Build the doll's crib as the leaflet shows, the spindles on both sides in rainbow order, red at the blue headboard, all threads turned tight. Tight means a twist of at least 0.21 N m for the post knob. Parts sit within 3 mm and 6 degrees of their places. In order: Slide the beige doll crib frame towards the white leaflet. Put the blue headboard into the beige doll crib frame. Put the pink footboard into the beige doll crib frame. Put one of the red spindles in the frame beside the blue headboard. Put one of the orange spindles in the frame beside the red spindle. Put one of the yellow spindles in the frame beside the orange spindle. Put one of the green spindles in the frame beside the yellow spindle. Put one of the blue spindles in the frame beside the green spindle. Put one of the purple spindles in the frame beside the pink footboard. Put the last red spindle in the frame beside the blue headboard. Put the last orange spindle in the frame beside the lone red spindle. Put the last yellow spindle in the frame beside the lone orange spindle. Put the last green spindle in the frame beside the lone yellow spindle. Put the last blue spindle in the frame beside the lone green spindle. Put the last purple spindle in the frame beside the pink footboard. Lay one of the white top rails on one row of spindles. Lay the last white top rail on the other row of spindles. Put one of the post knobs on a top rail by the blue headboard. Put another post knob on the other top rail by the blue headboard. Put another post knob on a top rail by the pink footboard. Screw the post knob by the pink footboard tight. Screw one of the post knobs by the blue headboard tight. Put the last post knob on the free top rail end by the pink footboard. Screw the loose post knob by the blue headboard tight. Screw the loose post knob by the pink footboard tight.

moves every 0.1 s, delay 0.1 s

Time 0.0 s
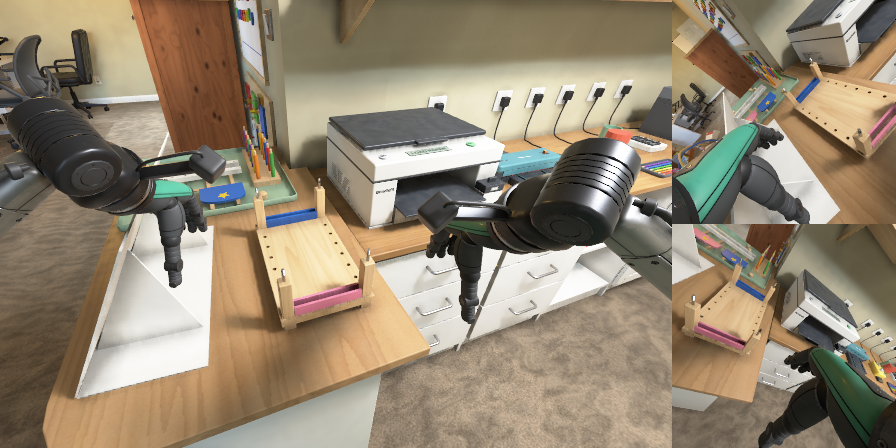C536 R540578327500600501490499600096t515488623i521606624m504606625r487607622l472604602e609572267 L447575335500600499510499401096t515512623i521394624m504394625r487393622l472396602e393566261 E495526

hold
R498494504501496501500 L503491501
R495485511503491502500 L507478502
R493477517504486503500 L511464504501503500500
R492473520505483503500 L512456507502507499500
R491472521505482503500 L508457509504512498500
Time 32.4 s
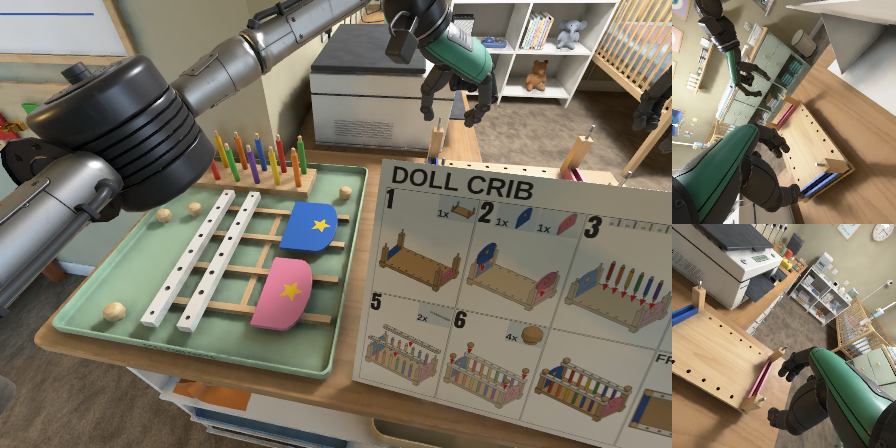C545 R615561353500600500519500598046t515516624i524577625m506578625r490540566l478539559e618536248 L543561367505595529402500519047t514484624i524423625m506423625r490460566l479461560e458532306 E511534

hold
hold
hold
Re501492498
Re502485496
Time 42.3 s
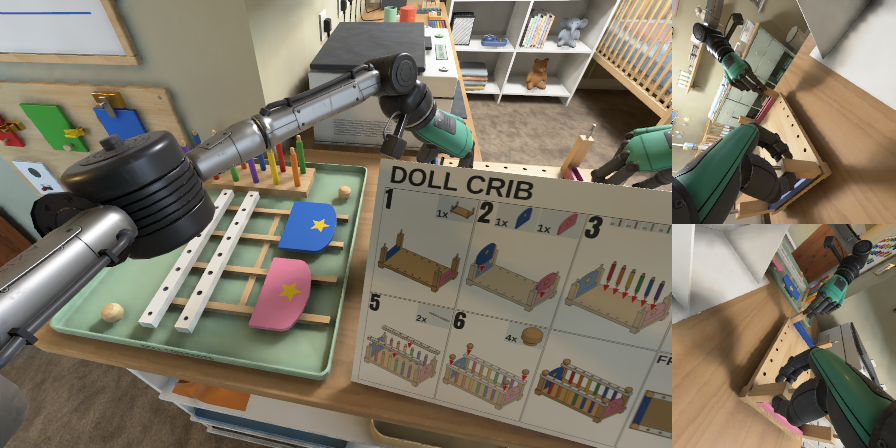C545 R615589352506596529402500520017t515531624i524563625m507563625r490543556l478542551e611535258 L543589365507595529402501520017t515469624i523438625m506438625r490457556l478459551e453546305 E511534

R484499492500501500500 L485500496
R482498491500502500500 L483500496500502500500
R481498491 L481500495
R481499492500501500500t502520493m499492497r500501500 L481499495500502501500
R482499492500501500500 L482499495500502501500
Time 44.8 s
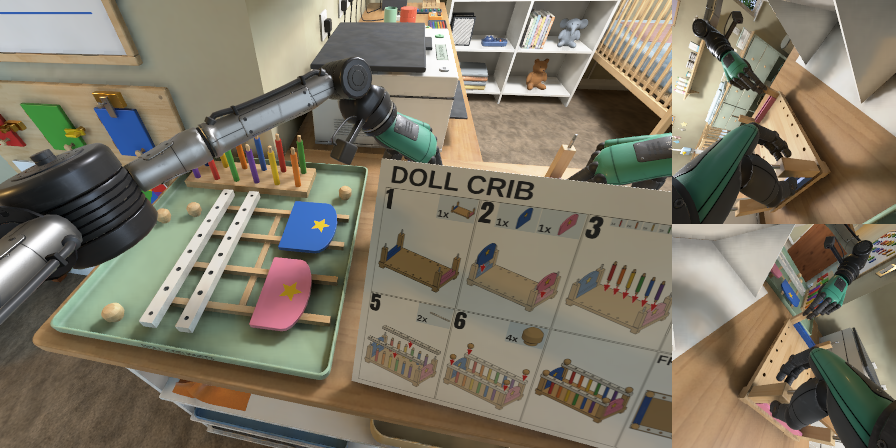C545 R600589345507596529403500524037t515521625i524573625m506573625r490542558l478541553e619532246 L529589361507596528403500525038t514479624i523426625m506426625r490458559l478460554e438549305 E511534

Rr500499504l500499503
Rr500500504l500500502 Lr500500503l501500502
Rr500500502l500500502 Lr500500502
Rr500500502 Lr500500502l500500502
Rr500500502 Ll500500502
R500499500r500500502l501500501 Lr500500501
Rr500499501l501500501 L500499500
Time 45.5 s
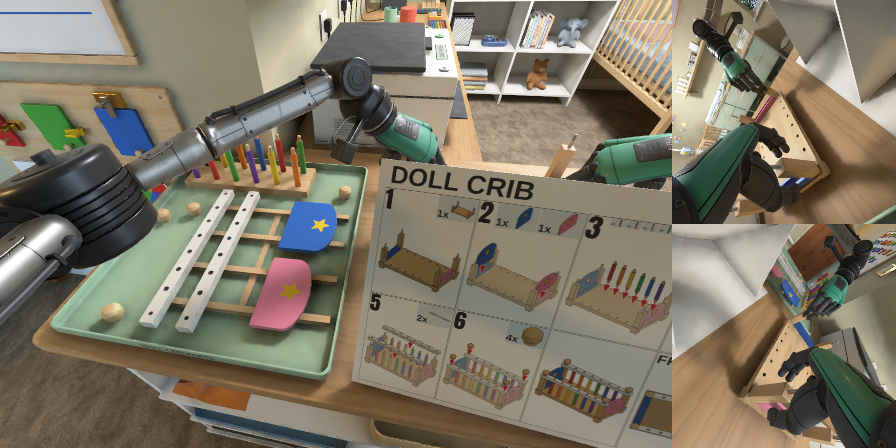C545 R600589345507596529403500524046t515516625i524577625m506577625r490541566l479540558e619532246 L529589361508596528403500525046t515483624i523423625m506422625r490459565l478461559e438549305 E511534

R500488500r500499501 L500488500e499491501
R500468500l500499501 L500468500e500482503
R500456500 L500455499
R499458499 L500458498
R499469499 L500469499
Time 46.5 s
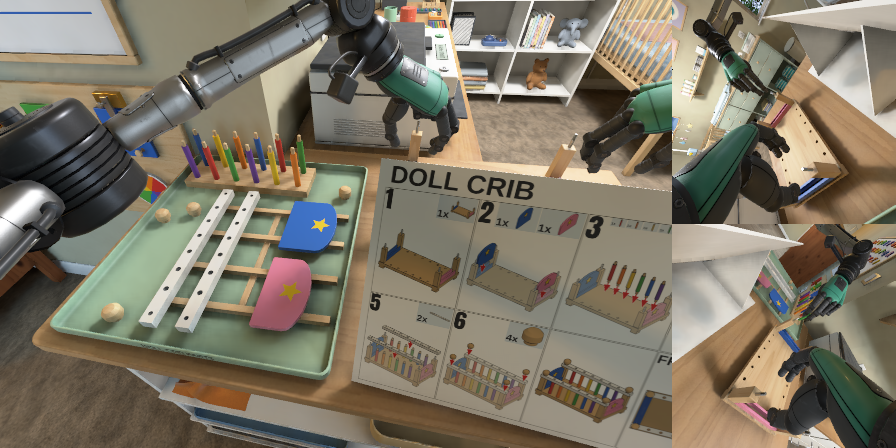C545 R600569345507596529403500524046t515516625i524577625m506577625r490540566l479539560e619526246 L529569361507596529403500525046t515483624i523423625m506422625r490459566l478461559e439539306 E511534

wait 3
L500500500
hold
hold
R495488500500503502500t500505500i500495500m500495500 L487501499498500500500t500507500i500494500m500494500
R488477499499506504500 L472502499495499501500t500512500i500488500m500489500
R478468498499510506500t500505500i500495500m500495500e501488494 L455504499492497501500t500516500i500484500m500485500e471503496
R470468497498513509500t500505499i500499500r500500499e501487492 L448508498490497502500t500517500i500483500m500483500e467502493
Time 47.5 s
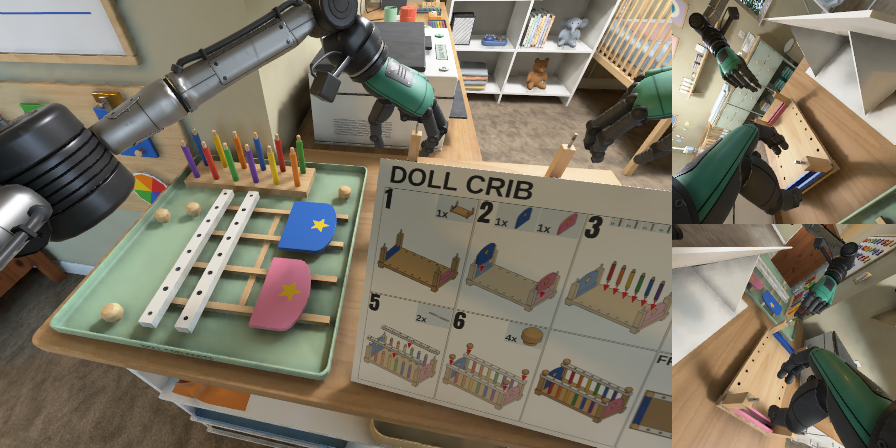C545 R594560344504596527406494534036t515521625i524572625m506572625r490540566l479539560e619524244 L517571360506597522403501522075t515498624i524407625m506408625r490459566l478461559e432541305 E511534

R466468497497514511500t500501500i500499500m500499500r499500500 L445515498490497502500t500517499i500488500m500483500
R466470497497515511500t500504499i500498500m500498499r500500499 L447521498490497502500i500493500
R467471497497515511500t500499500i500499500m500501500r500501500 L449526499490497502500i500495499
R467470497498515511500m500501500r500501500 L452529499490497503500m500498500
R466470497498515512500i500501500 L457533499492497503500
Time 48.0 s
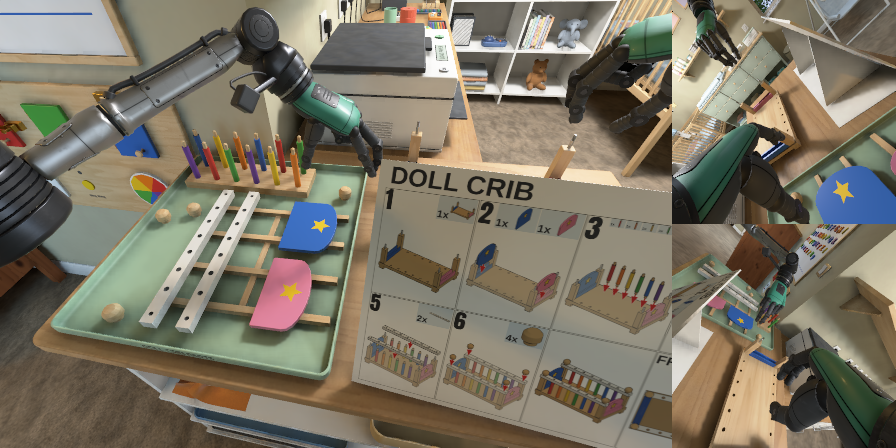C545 R578547343493597523419481555033t515523624i524571625m506571625r490541566l479539560e620519241 L494581359502600507402501518096t515512623i524396625m506394625r490459566l478461559e417546300 E511534

R467471497498514511500e499488495 L465536499493498502500e484510491
R471474497498513510500r500499500e498487496 L478536499
R475478497498511508500 L490533500498499501500i500497499
R483485498499508506500 L498523500
R490492499499504504500 L500515499
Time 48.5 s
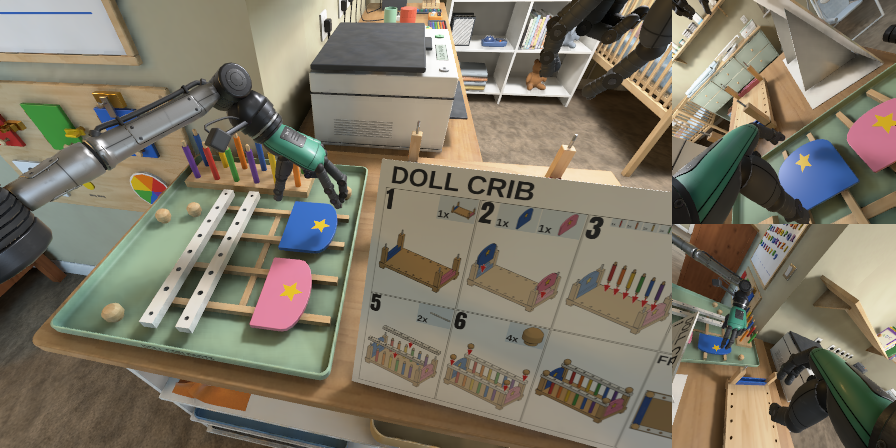C545 R564535341483596523435472571035t515522624i524571625m506572625r490540566l479539560e619514239 L483598358500600500401500515096t515512623i524395624m506394625r490459566l478461559e413551298 E511534

R496495500500502502500 L500507500
R498497499500501501500 L500504500
R499499499
hold
hold
hold
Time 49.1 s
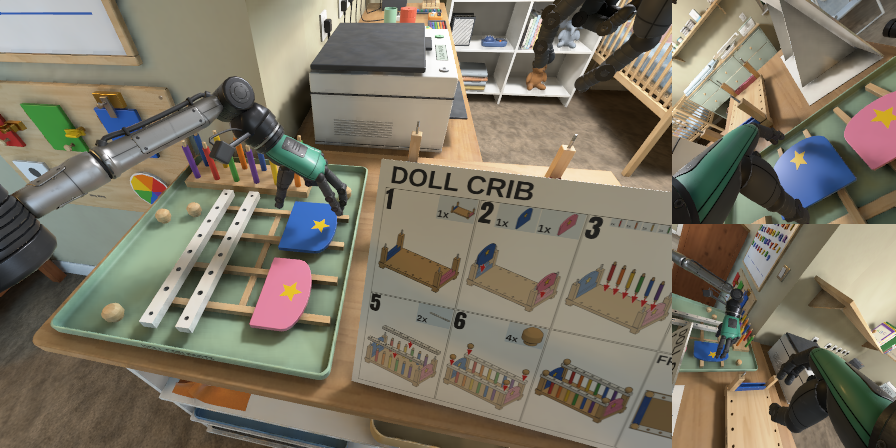C545 R563533341481596523438470572035t515522624i524571625m506572625r490540566l479539560e619513239 L483600358500600500401500515096t515512623i524394624m506394625r490459566l478461559e413552297 E511534

L501506498
L501513497500499500500
L501519497
L500520499500499500500
R500499500 L500517500
L500512500
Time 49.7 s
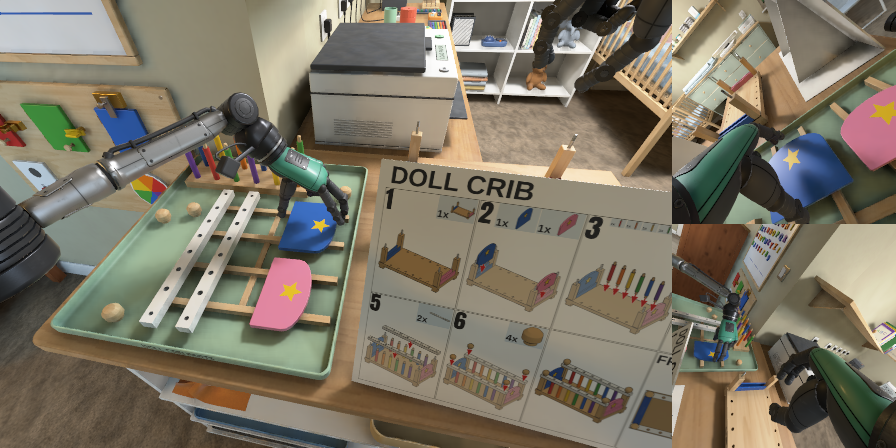C545 R563533341481596523437470572035t515522624i524571625m506572625r490540566l479539560e619513239 L484607358500600500401500514096t515512623i524394624m506394625r490459566l478461559e413555297 E511534

L501509499
L501508499
L500508500
L500507500
L500505500
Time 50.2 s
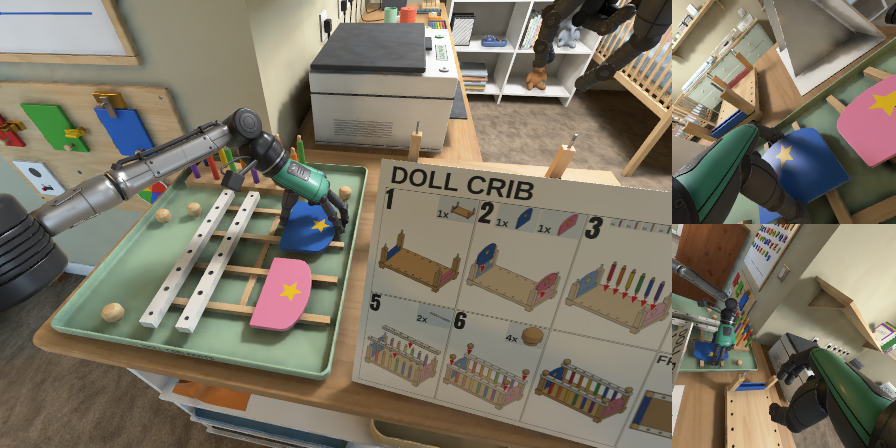C545 R563533341481596523437470572035t515522624i524571625m506572625r490540566l479539560e619513239 L484612358500600500401500514096t515513623i524393624m506394625r490459566l478461559e414557296 E511534

hold
Li500502501
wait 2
L499499500m500505500
L499496500
Lm500505500
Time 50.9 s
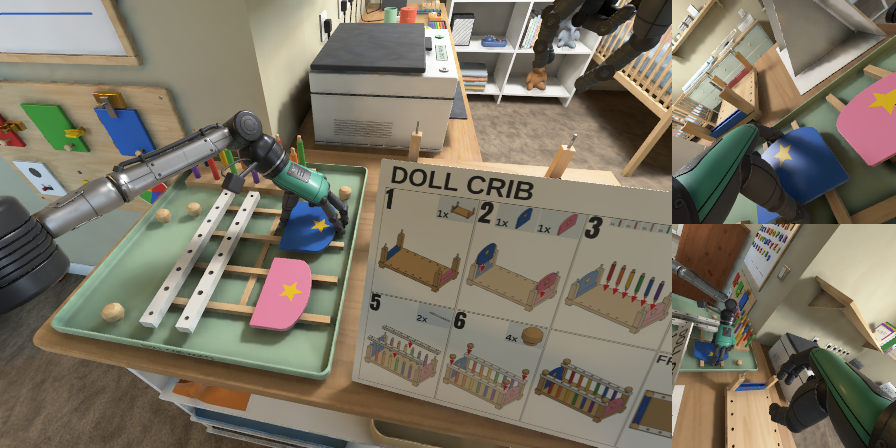C545 R563533341481596523437470572035t515522624i524571625m506572625r490540566l479539560e619513239 L484612358500600500401500514096t515513623i524393624m507398625r490459566l478461559e414557296 E511534

Li500501500m500505500
L500499499t500495502i500502501m500502501
Lt500487504i500505502m500505501r500500498l500500498
Lt500481505i500508503m500508501r500500497l501500497
Li499509503m500510500
Lt500482504i499510503m500511500r500500497l501499498
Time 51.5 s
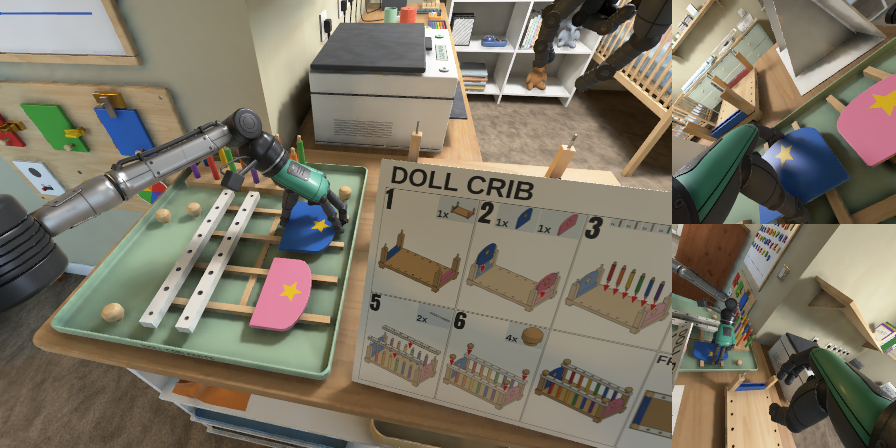C545 R563533341481596523437470572035t515522624i524571625m506572625r490540566l479539560e619513239 L484611358500600500401500514096t515511623i524395625m506399626r490459563l479461557e414556296 E511534

Lr500500497l500500498
Lm500510500l500500498
Lr500500497l500500498
hold
L500497500r500499497l500499498
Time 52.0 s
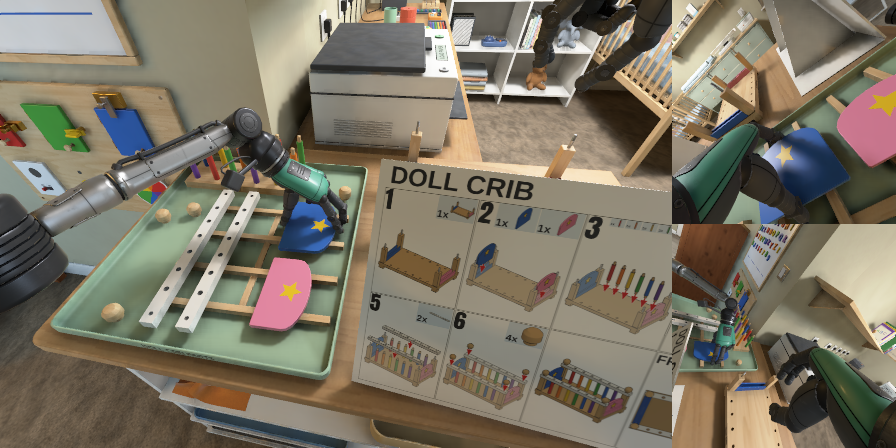C545 R563533341481596523437470572035t515522624i524571625m506572625r490540566l479539560e619513239 L484611358500600500401500514096t515511623i524396625m506399626r490460559l479460553e414556296 E511534

L500491500
L500486500
L500486500t500482504i500508502r499499499l500499499
L499491500t500482504i500507502m500510500
L499496500t501489501i500504500r499499499
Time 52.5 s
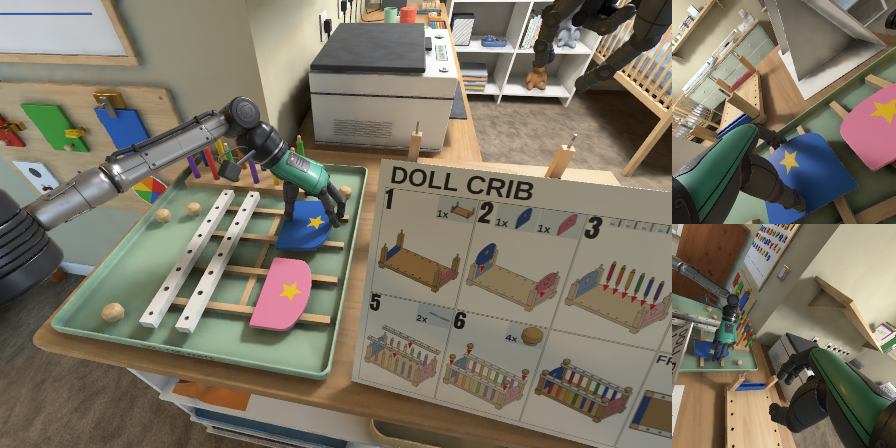C545 R563533341481596523437470572035t515522624i524571625m506572625r490540566l479539560e619513239 L484606358500600500401500514070t515493627i523407628m506410626r490458556l478458551e413555297 E511534

Lt500493500i500502500m500504500r500499499
Lt500515497i501491498m500502500r500502510l501503508
Lt500513497i501495498m500505500
Li500498498m500505499
Lt500501499i500500499m500505500l500500502
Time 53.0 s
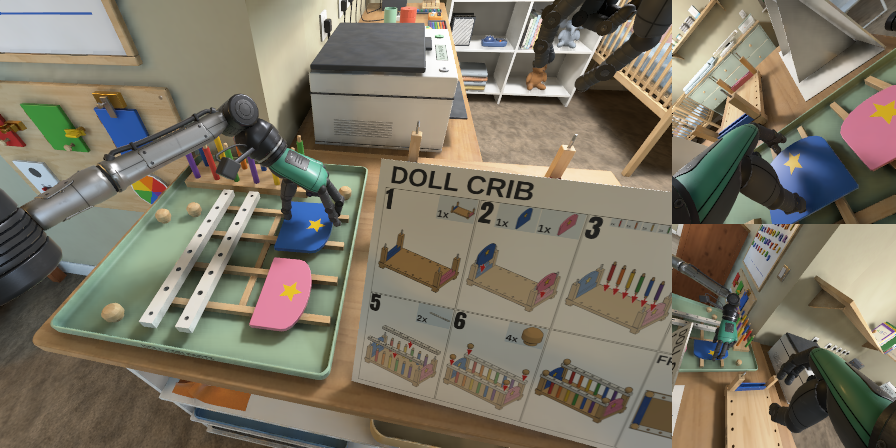C545 R563533341481596523437470572035t515522624i524571625m506572625r490540566l479539560e619513239 L484606358500600500401500514077t515501625i524403627m506416625r490460566l479461559e413555297 E511534

Lt500497499m500505500
Lt500496500i500502499m500505500
L500497500t500504500i500501500m500483500
L500491500t500511499i500495500m500476500
L500485500t500513499i500493500m500477500
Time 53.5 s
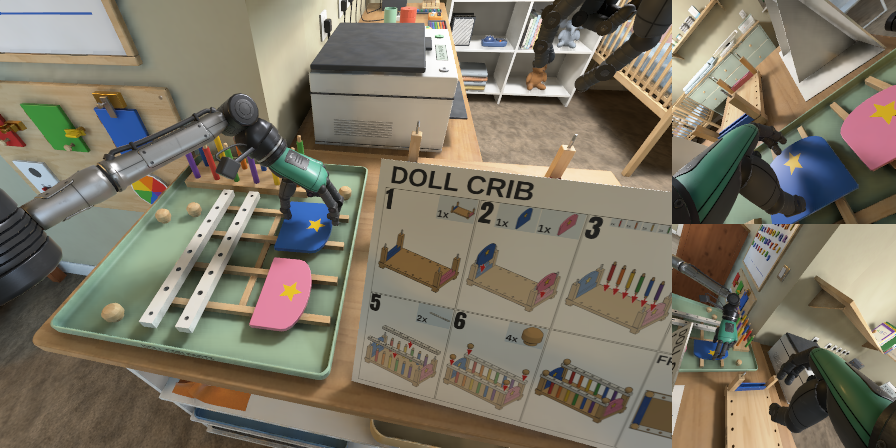C545 R563533341481596523437470572035t515522624i524571625m506572625r490540566l479539560e619513239 L484604358500600500401500514087t515504624i524401626m506404626r490460566l479461559e413554297 E511534

L500482500i500493498m500489499
L500484499
L500490499
Li500497499
hold
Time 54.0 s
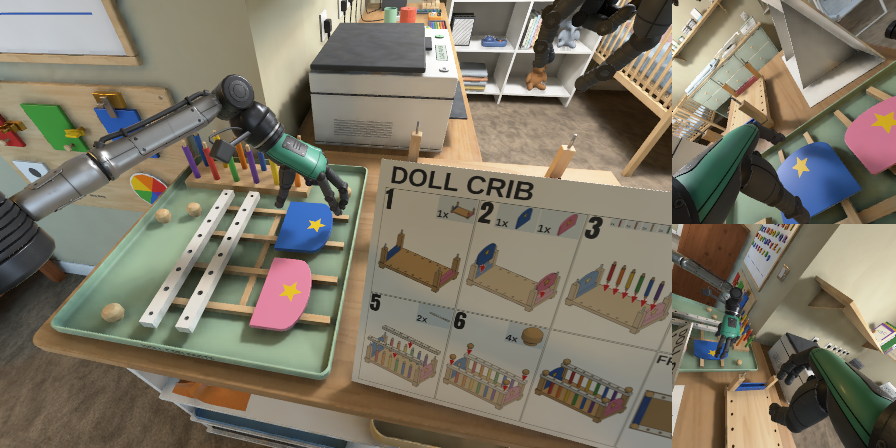C545 R563533341481596523437470572035t515522624i524571625m506572625r490540566l479539560e619513239 L484598357500600500401500514096t515512623i523398625m506393625r490460566l479461559e413552297 E511534

hold
L500500500
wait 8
L497507501500500499500
L494515502
L493522501499499499500
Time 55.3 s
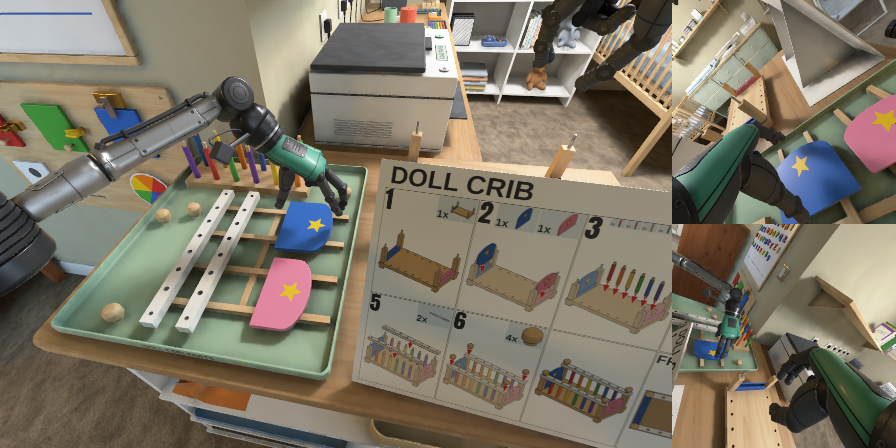C545 R563533341481596523437470572035t515522624i524571625m506572625r490540566l479539560e619513239 L483601358501600500401501514096t515512623i523396625m506393625r490460566l479461559e412554297 E511534

L495522501
L498518500500500499500
L500511500
L500507500
L500506500
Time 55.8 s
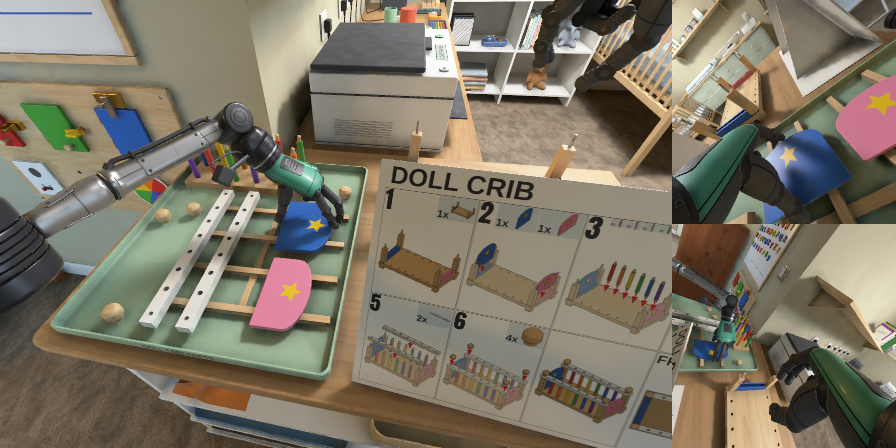C545 R563533341481596523437470572035t515522624i524571625m506572625r490540566l479539560e619513239 L482609358502600500401502514096t515512623i524396625m506393625r490460566l479461559e413557296 E511534

L500505500
L500505499i500498499
hold
hold
L499501500t500498501
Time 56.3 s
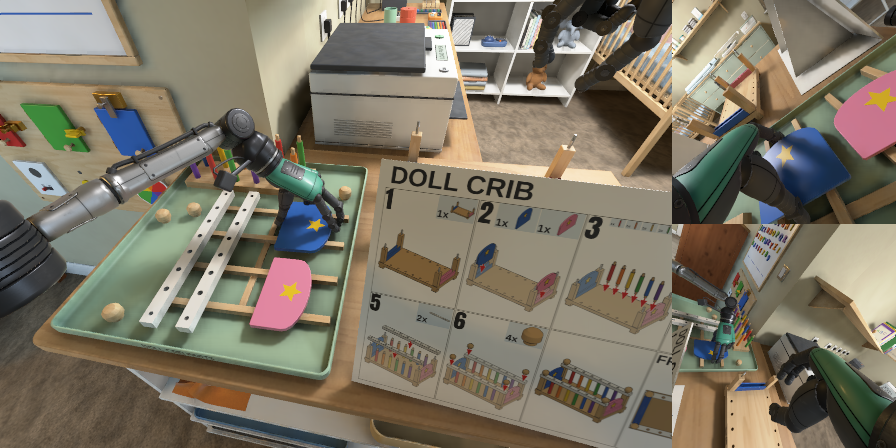C545 R563533341481596523437470572035t515522624i524571625m506572625r490540566l479539560e619513239 L482611358502600500401502514096t515514622i523395624m506393625r490460566l479461559e413558296 E511534

Lt500497501
hold
Lt500496501i500501500m500506500
Lt500496502
Lm500506501
Lm500506500
Lt500490503i500504501m500503500r500500499
Lt500482504i500506502m500505500r500500497l501499498
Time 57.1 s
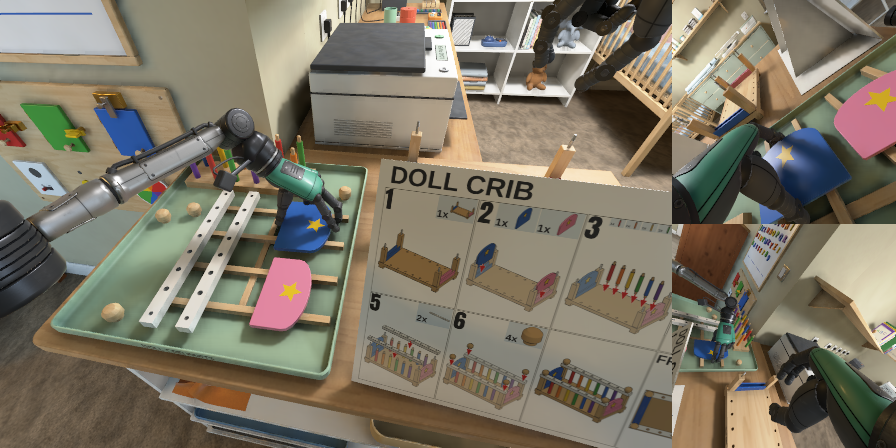C545 R563533341481596523437470572035t515522624i524571625m506572625r490540566l479539560e619513239 L482611358502600500401502514096t515513623i523396625m506400625r490460566l479461559e413558295 E511534

Lt500476505i500509503m500508501
Lr500500497l501500497
Lt500479504r500500497l501500498
Lm500510501r500500497l500500498
Lt501480504r500500497l500500498
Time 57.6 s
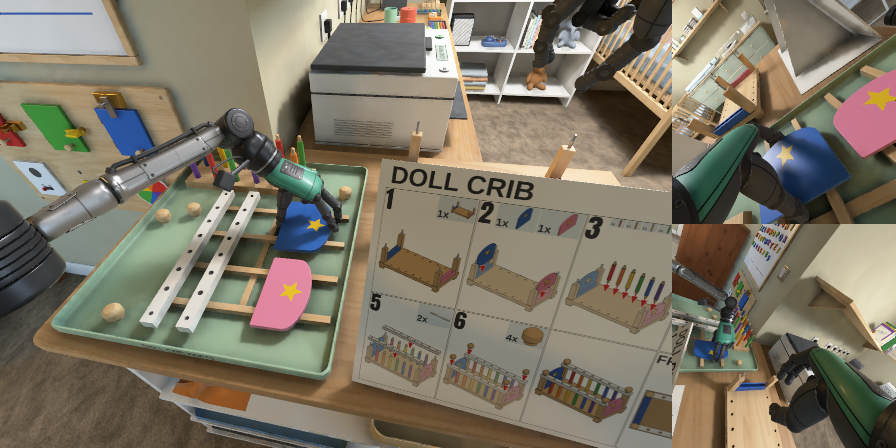C545 R563533341481596523437470572035t515522624i524571625m506572625r490540566l479539560e619513239 L482611358502600500401502514096t515510624i524396625m506399625r490460561l479461556e413558296 E511534

hold
Lm500510500r500499497l500499498
hold
Li499510503r500499498l500499498
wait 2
L500498500r500499499l500499499
L500494500
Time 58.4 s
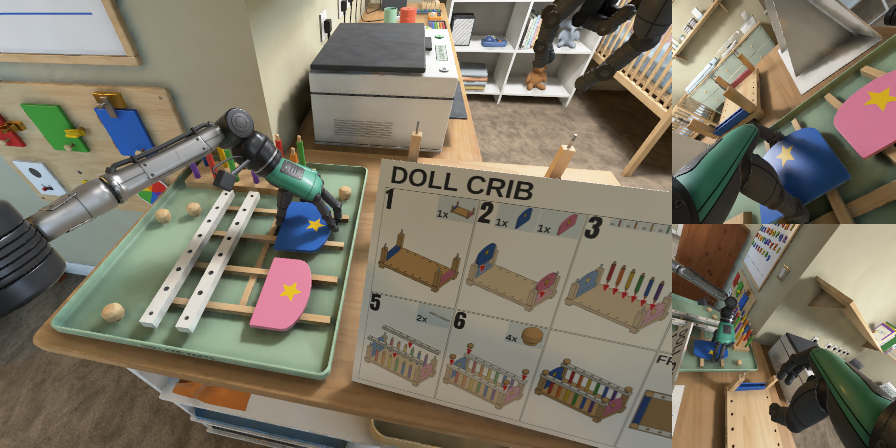C545 R563533341481596523437470572035t515522624i524571625m506572625r490540566l479539560e619513239 L482611358502600500401502514096t515511623i523396625m506400625r490459557l478459552e413558296 E511534

L500490500
L500488500r500499499
L500490500e498493501
L500492500
L500495500
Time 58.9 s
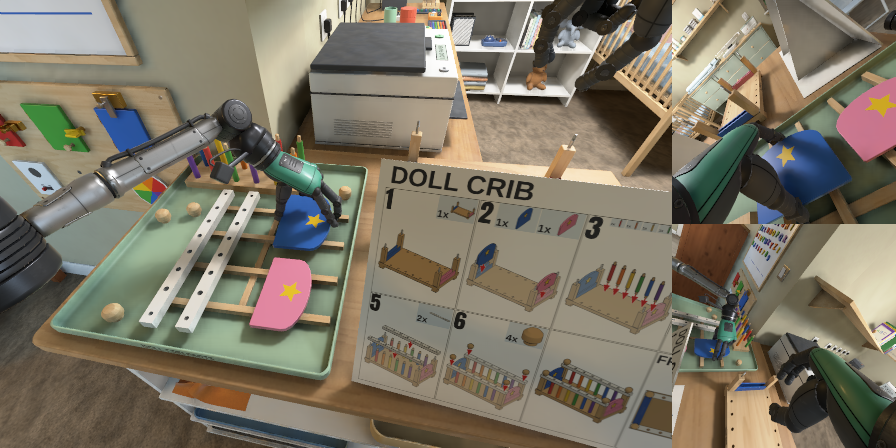C545 R563533341481596523437470572035t515522624i524571625m506572625r490540566l479539560e619513239 L482607358502600500401502514096t515511623i523397625m506400625r490458556l478458551e412555296 E511534

hold
hold
hold
L504502499
L507506498500500501500
L507508498
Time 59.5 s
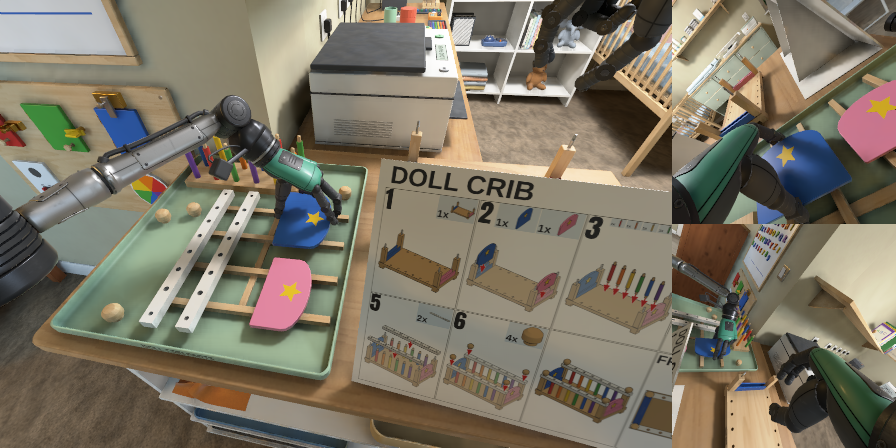C545 R563533341481596523437470572035t515522624i524571625m506572625r490540566l479539560e619513239 L483607358502600500401502514096t515511623i523397625m506400625r490457556l478458551e413555296 E511534

L504508499
L501507500
L500507500
L500504500
Lt500481504
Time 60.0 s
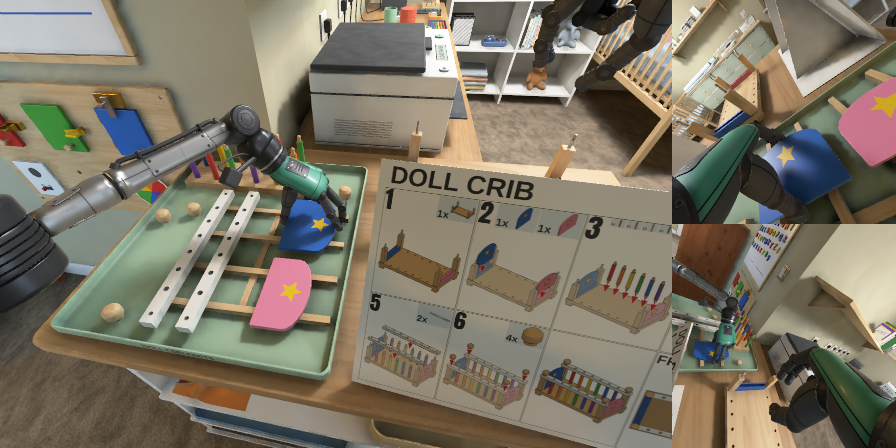C545 R563533341481596523437470572035t515522624i524571625m506572625r490540566l479539560e619513239 L484610358501600499401501514096t515511623i523397625m506400625r490457556l478458551e414557296 E511534

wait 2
L500501500t500490502i500504501m500504500
Lt500499500i500499500m500499500
Lt500501500
Lt500501500i500498500m500498500
Lm500498500
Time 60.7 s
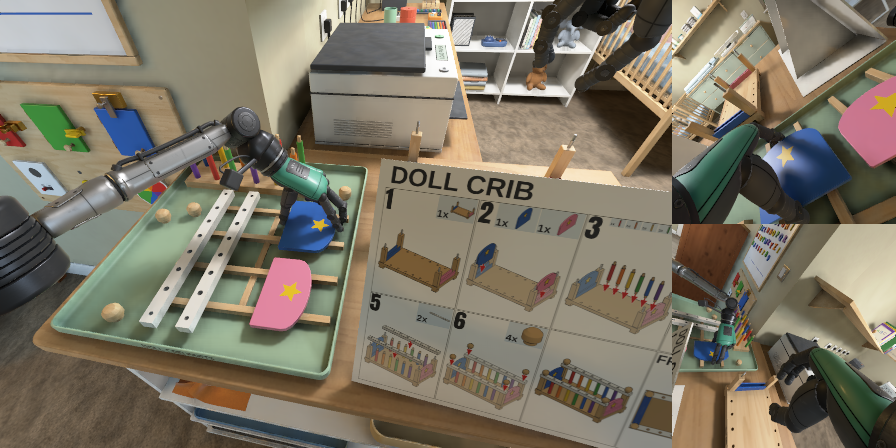C545 R563533341481596523437470572035t515522624i524571625m506572625r490540566l479539560e619513239 L484611358501600499401501514096t515514622i523396625m506398625r490457556l478458551e414557296 E511534

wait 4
L500500500
hold
L500501499
L500502499
hold
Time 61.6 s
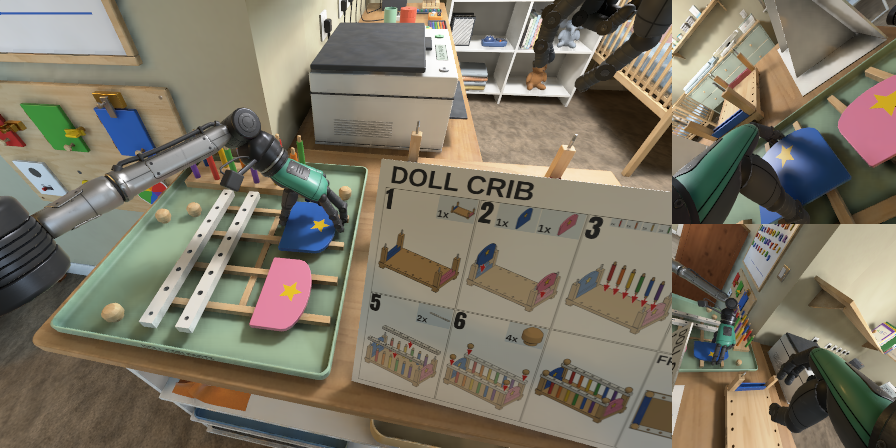C545 R563533341481596523437470572035t515522624i524571625m506572625r490540566l479539560e619513239 L484611358501600500401501514096t515514622i523395624m506397625r490457556l478458551e414557296 E511534

hold
L500501500
Lt500499500
hold
hold
Lt500499500
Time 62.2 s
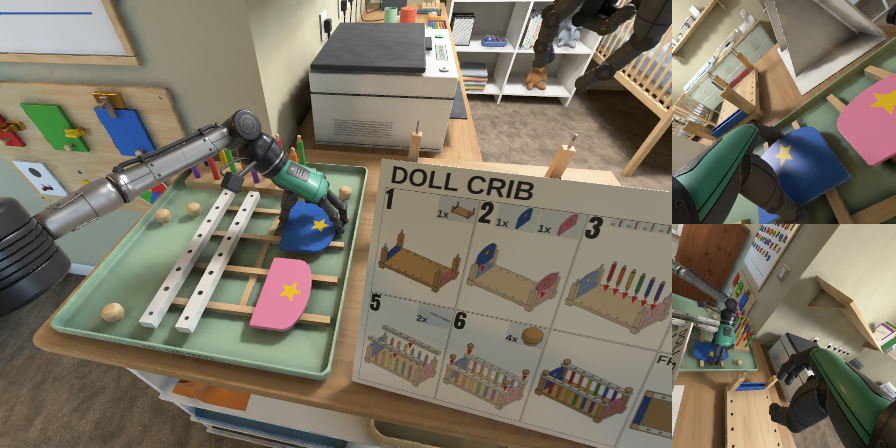C545 R563533341481596523437470572035t515522624i524571625m506572625r490540566l479539560e619513239 L484612358501600500401501514096t515513622i523395624m506397625r490457556l478458551e414557296 E511534

Li500501500
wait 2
Lt501499500i500501500
Li500502501
Lt500497501i500506502r500501502l500501502
Lt500487503i500505502m500505500r500502510l501503509
Lt500492502i500503501
Lt500494502i500502501m500505500
Lt500491502i500506502m500502500l500500501
